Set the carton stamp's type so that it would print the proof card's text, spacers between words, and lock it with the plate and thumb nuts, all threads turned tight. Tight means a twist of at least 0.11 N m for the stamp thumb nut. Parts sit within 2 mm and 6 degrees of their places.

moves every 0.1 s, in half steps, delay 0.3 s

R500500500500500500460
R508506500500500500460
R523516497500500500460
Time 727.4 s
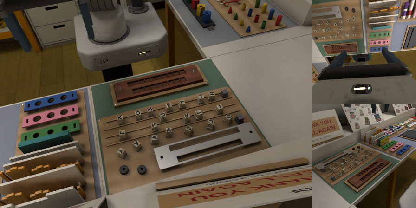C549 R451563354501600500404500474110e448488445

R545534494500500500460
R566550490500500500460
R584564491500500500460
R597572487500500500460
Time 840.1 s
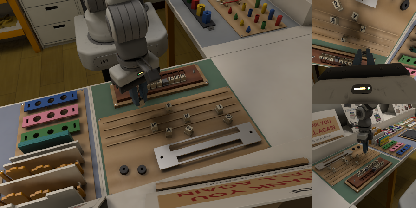C549 R485617367500600500430500429014e461494428

R529500587502414500500
R527504578500424500500
R524506565500436500500
R516510547500452498500
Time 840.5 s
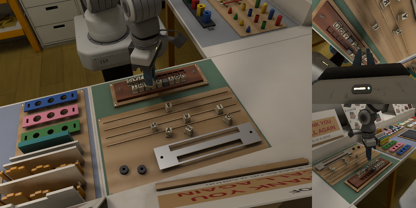C549 R490617383501600500479500402014e461491437

R511512531500468498500
R505512515500484500500
R501510504
R500508500
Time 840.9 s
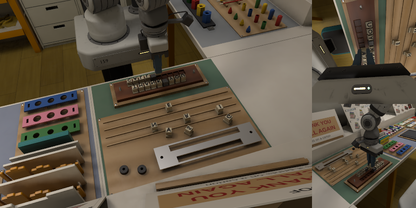C549 R495619396501600500522499402014e460489444

R500506500
hold
hold
hold
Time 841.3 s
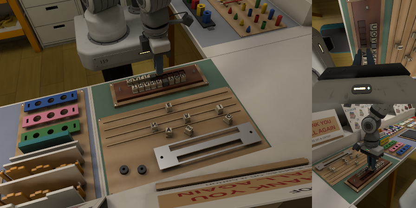C549 R495621397501600500526499403014e461490443

R500506500
R502514500
R502516500
R500514500
R500512500
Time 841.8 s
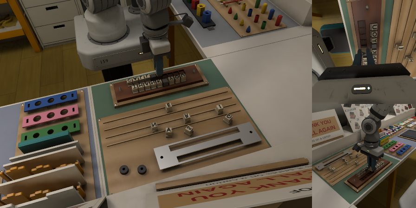C549 R495622397500600500526500403014e462490443

R500512500
R500510500
R500512500
hold
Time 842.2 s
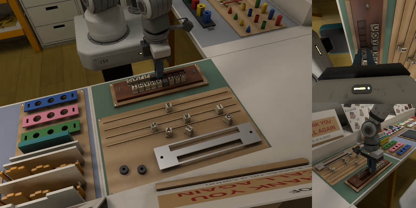C549 R496625397500600500526499403014e464491440

hold
R500502500500500500510
R500502500502500500506
hold
hold
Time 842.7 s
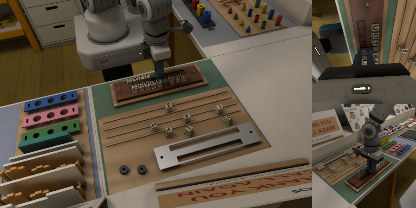C549 R496626397501600499526499403014e465491439

R500496500
R500480500
R502466498
R510466490498496500500
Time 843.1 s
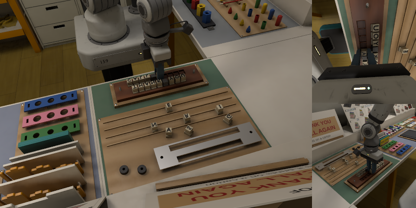C549 R496627397500600500526500403020e465491438

R524474477500492500500
R542484460500488500500
R560490446500482500500
R573496433500478500500
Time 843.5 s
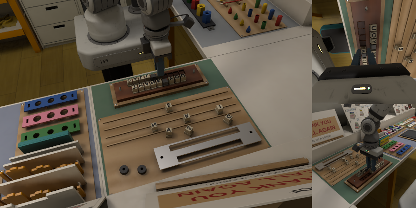C549 R497621395501600500528499404020e463490442

R581500424500474500500
R583500423500474500500
R583500423500474498500
R584502421500474498500
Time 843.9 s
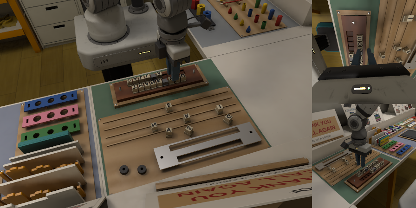C549 R508619385500600500539500408020e469493435

R581504422498474500500
R573508431498476500500
R562512443498480498500
R547518457500486498500
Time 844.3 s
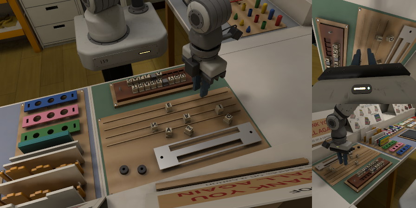C549 R528619366500600501558501419020e484504420

R531520472500492500500
R515514487498496500500
hold
hold
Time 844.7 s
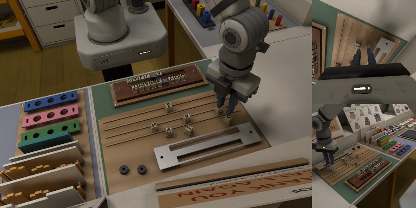C549 R539621355501600501568500427020e490511413

R498500500
hold
hold
R500516502
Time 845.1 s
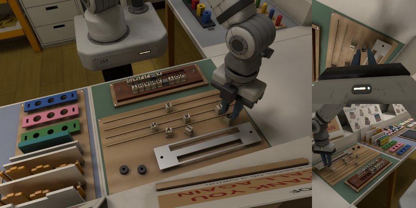C549 R541623353501600500569500428020e492513412

R502530502
R502526500
R500514500500502500500
hold
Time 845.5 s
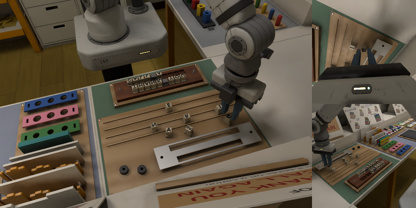C549 R541624353501600500569499428020e492513411

hold
hold
R500498500500500500480
hold
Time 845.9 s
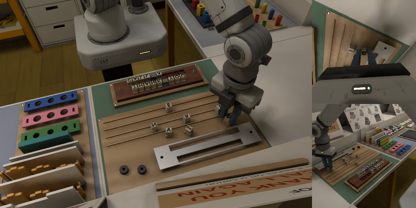C549 R541628353501600500569500427020e493515410

R500500500
hold
hold
hold
R500496500
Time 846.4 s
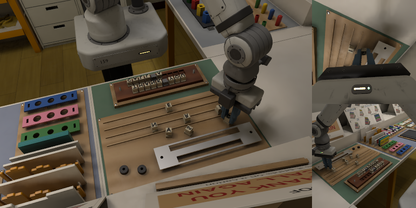C549 R541628353501600500569500427014e493515410

R500478500
R498456502
R489450512500502500500
R478458524500508500500
R462472541500514500500
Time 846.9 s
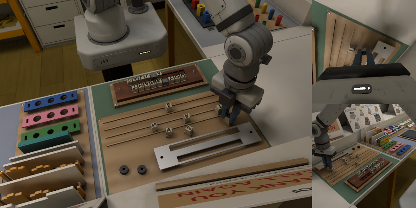C549 R541626353501600500569500427014e493514410

R446482555500518500500
R435490569502522500500
R427494578502524500500
R424498581500524500500
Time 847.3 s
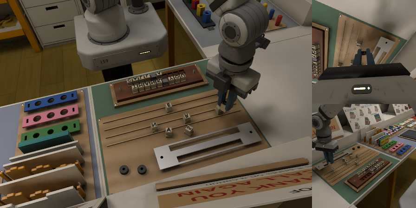C549 R537618358501600500564499423014e487507417

R424498581500526502500
R424498581502526502500
R426500580502526500500
R432504571502522500500
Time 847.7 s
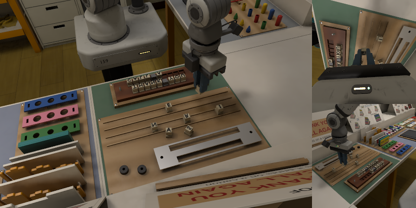C549 R522617374502600500550499414014e477497428

R443508561502518500500
R459510544502514500500
R473512529500510502500
R487512513
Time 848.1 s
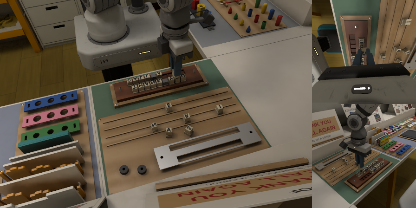C549 R506617391501600500533499406014e466491440

R495510505
R498508502
R500504500
R502502498
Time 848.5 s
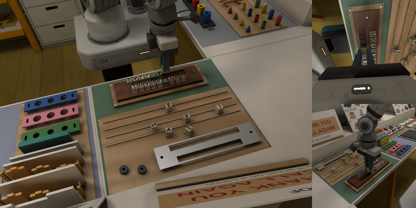C549 R500620398500600500526500404014e463490443

hold
R500500500
hold
R500500500
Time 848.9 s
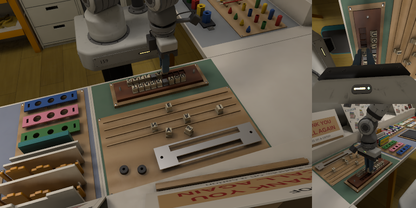C549 R500621398500600500526500404014e464490443

R500508500
R500514500
R500516500
R500514500
R500512500
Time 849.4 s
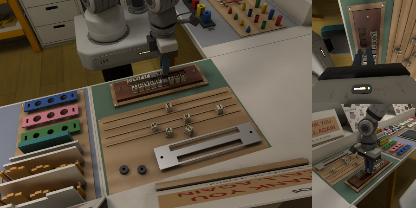C549 R500622398500600500526500404014e464490442

R500510500
R500510500
R500510500
R500506500
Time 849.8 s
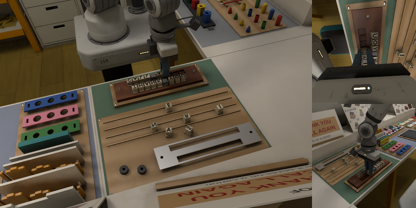C549 R500625398500600500526500404014e466491440

hold
hold
R500500500
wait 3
R500500500500500500512
hold
hold
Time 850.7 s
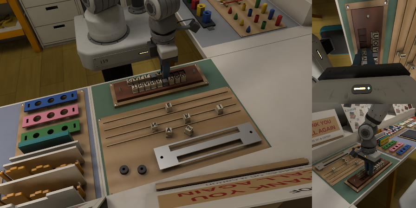C549 R500626398500600500526500404014e467492439

hold
R500494500
R500478500
R499466494500502498500
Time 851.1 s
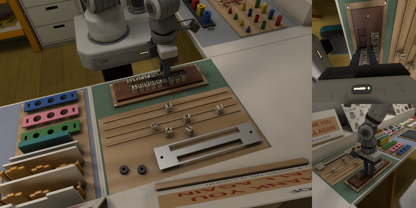C549 R500626398500600500526500404026e467492439

R499468479500504498500
R502478457500506500500
R503488433500510502500
R502494410500514500500
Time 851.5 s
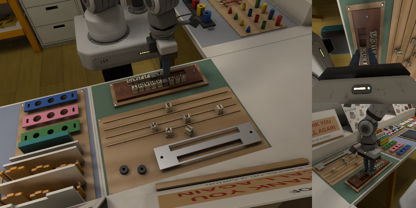C549 R500621397501600500525500403026e464490441

R503498390500516500500
R503500380500518500500
R503502378500518500500
R504504386500518500500
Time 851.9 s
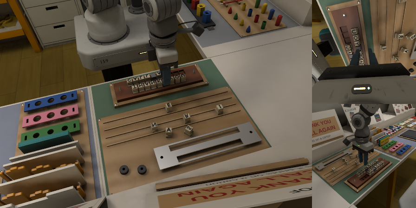C549 R500619381501600500517500402026e465492436

R503510398498516502500
R503516416498514502500
R501518441498510500500
R502516464
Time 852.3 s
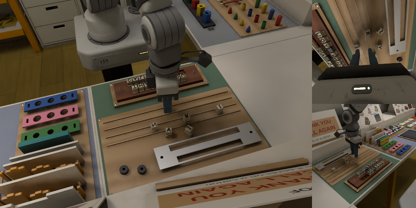C549 R501619356501600501504501400026e469499420

R502510484
R501506496
hold
hold
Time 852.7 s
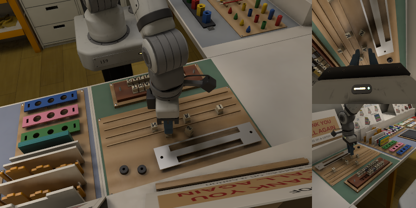C549 R501623345501600500498500400026e472505409

hold
R498514500
R498528500
R500526500
R500514502
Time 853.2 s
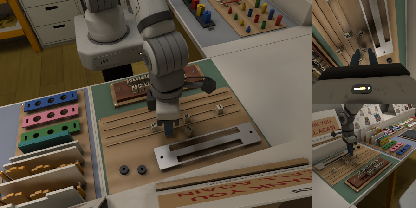C549 R501623345501600500499500400026e472506409

R500506502
hold
hold
hold
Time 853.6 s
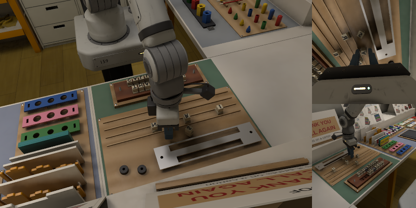C549 R501628345501600500499500400026e473507407

R500498500500500500474
hold
hold
hold
hold
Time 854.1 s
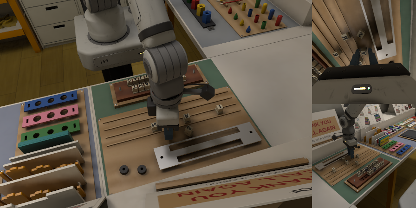C549 R501628344501600500499500400024e473507407

hold
R500488502
R500466500
R499452504500508500500
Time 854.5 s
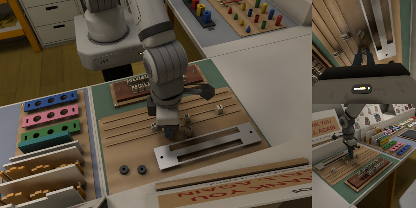C549 R501628344501600500499500400014e473507407

R499454512500520500500
R502464525500536500500
R504476538502556500500
R503488550502574500500
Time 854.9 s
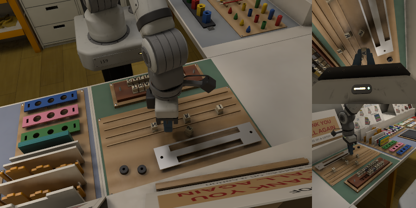C549 R501620346501600500492500400014e471504411

R503494558500586500500
R504496563500592500500
R504498563500594500500
R504500563500596500500
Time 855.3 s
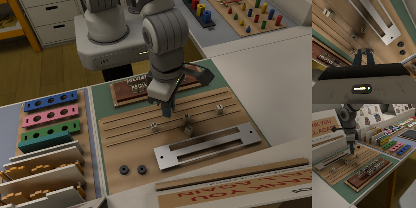C549 R502617354501600500451500413014e470500417

R502500562500596498500
R502498562500594498500
R504498563502594500500
R506498565502596500500
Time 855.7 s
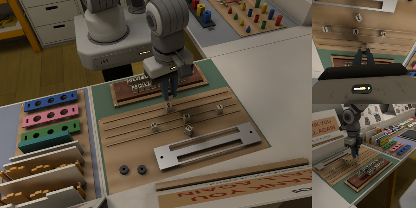C549 R503617367500600499406500465014e469496426

R504500564500596498500
R502500562500596498500
R504500563502596500500
R505502559502590500500
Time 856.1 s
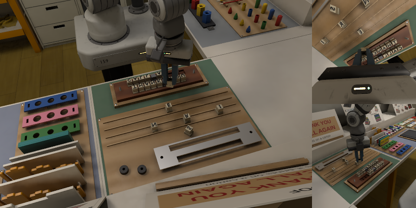C549 R504617381500600499406500534014e467493434

R502506552500578500500
R501508541500562498500
R502512529500544498500
R500512516500526500500
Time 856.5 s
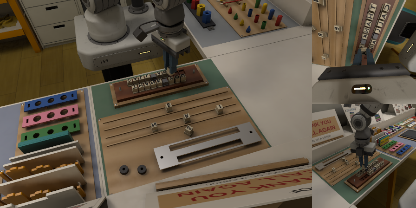C549 R504617395500600500453500588014e464490442

R501512506500512500500
R502510500
R500506500
R500502500
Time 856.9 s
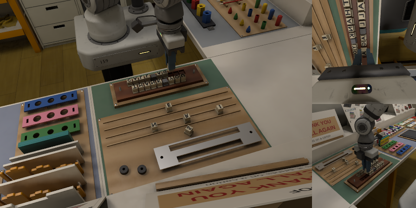C549 R505620399500600500474501596014e465490443

hold
hold
R500508500
R500516500
